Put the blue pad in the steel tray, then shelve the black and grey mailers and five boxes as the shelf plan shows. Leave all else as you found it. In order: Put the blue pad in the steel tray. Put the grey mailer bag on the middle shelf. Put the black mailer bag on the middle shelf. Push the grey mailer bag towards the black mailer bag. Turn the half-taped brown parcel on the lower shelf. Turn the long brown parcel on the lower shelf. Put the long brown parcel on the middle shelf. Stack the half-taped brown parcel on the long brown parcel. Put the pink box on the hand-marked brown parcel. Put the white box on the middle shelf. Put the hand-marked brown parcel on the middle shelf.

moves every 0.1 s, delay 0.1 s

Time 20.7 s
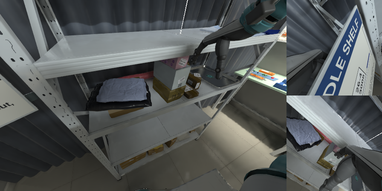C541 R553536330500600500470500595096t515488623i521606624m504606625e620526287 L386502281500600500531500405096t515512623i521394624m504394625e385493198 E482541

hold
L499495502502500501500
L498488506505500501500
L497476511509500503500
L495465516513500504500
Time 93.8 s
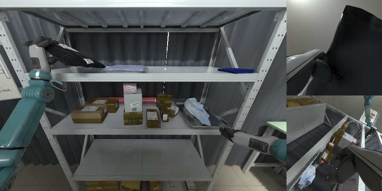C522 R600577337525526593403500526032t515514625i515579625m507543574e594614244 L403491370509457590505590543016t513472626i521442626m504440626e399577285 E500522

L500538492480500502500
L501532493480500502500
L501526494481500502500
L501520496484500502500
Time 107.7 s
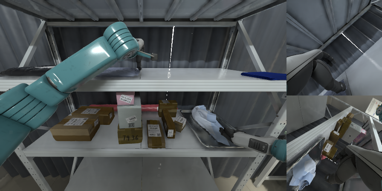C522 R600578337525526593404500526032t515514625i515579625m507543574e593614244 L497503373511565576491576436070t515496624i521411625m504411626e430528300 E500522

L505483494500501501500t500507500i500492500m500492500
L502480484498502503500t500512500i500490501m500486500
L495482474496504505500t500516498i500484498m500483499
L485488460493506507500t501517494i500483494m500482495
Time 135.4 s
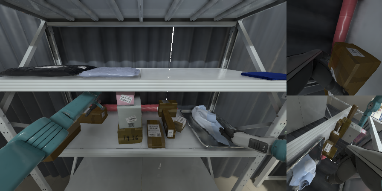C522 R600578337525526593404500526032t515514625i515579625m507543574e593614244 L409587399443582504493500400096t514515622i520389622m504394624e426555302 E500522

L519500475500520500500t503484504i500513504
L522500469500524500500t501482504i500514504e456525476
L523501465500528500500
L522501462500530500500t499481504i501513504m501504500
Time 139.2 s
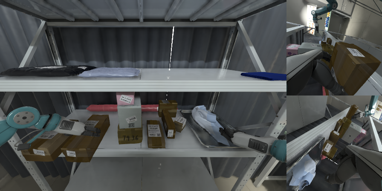C522 R600578337525526593404500526032t515514625i515579625m507543574e593614244 L429587342501582557400501501096t512517621i521388620m505391624e374570259 E500522

Lt503513491i500485489m499486490
Lt499508494i500492494m500492494
Lt501504497i500498499
Li500502502m500499499
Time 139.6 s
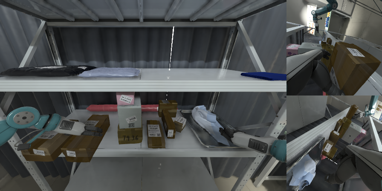C522 R600578337525526593404500526032t515514625i515579625m507543574e593614244 L429587342501582557400501501096t515531612i521372608m504376613e374570259 E500522

Lt501500499i500503503
hold
Lt500499500
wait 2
B497500500
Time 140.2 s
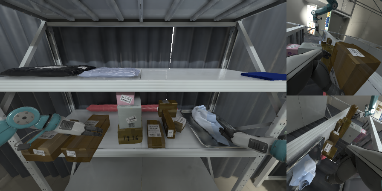C522 R600578337525526593404500526032t515514625i515579625m507543574e593614244 L429587342501582557400501501096t515532611i521375611m504375613e374570259 E500522

B486500500
B471500500
B457500500
B448500501
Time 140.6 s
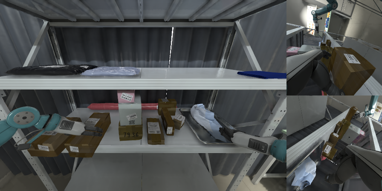C522 R600578337525526593404500526032t515514625i515579625m507543574e593614246 L429587342501582557400501501096t515532611i521375611m504375613e374570260 E500522

B445500501
B448500500
B457500500
B470500500
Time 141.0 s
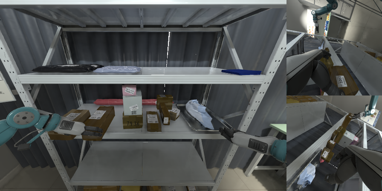C522 R600578337525526593404500526032t515514625i515579625m507543574e593614247 L429587342501582557400501501096t515532611i521375611m504375613e374570262 E500522

B485500500
hold
hold
hold
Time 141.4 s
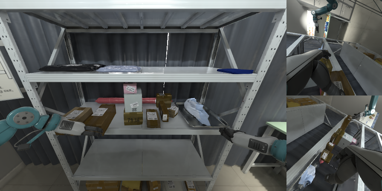C522 R600578337525526593404500526032t515514625i515579625m507543574e593614244 L429587342501582557400501501096t515532611i521375611m504375613e374570258 E500522

hold
hold
hold
hold
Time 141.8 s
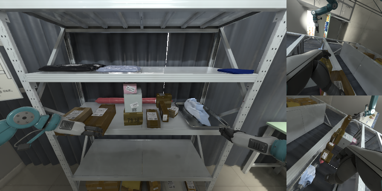C522 R600578337525526593404500526032t515514625i515579625m507543574e593614245 L429587342501582557400501501096t515532611i521375611m504375613e374570259 E500522

hold
L503500501503496498500i500502502m500501501
L507501504506492495500t500494504i500508505m500507505
L511502506511486490500t500489507i500513509m500512509
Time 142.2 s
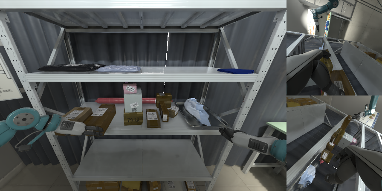C522 R600578337525526593404500526032t515514625i515579625m507543574e593614244 L430587342501581559400503497096t515532611i521376612m504375613e374570258 E500522

L512502507515483485500t500489507i500513508m500512508
L510502506518483480500t500492505i500505504m500505504
L505502504520484475500i500504503m500505503
L501503501520487472500t500497502
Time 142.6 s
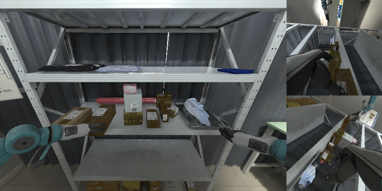C522 R600578337525526593403500526032t515514625i515579625m507543574e593614244 L434587346502566575407529477096t515520619i521388620m504386621e371572249 E500522

L497504498519490471500i500503501m500502501
L493505496519491471500t500498500i500507502m500504501
L490507495519492470500t500501499i500501500m500501500
L490509496519494470500t500499500
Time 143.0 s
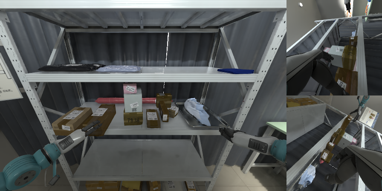C522 R600578337525526593403500526032t515514625i515579625m507543574e593614244 L433588345513540591432570479096t515517620i521393623m504390623e375586236 E500522

L492511498518495471500t500499501i500497499m500499500
L494513501518498471500t500499501m500499500
L496514504519501472500
L497513505517503474500
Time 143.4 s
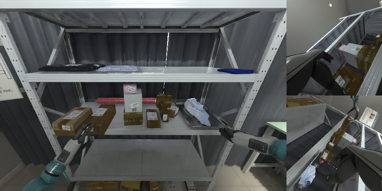C522 R600578337525526593404500526032t515514625i515579625m507543574e593614244 L430592345519508598468595498096t515516621i521390622m504390623e383598233 E500522

L497511505514504477500
L497508504509503483500
L498505503506502489500
L499502502
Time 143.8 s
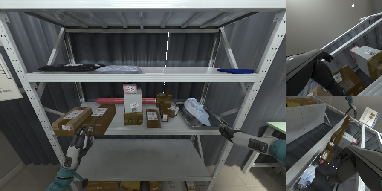C522 R600578337525526593404500526032t515514625i515579625m507543574e593614244 L429595347523485596497599516096t515516621i521390622m504390623e393607241 E500522

L500501501501500498500
L500500500
hold
hold
L499500508
